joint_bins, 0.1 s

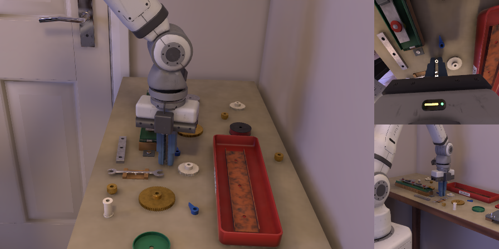R joints 4 25 115 0 39 -70, 527 -35 15, 0 0 -100, 91 -41 0, 7. Torso joints 435. Base. Camera 367 -687 444, 26 85 -47, 96 -27 5

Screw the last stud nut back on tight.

128 125 126 128 133 111 0 128 128 128 128
